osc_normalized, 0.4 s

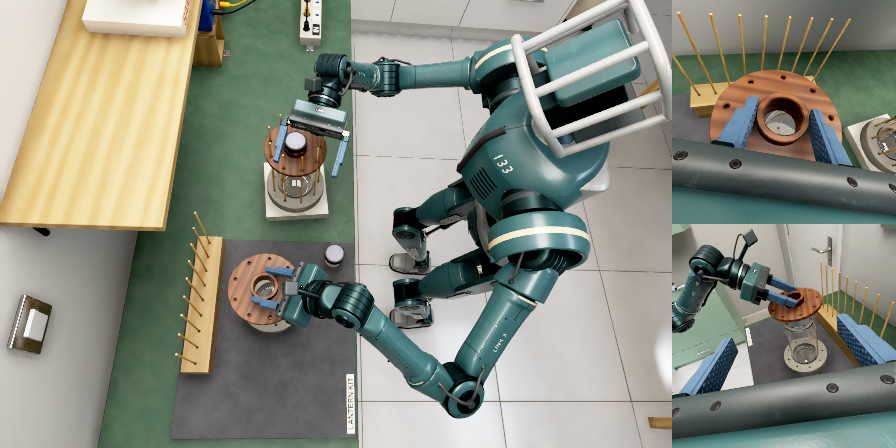R 512 72 1206, 20 94 -28, 98 -21 0, 110. L 576 302 1112, 78 -27 -56, -32 -95 0, 55. Base. Camera 499 523 1972, -6 -39 -92, -100 -4 9

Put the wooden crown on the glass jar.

[0.000, 0.000, 0.000, 0.000, 0.000, 0.000, -1.00, -0.013, -0.105, -0.093, -0.009, 0.000, -0.046, 0.24, 0.000, 0.000, 0.000]
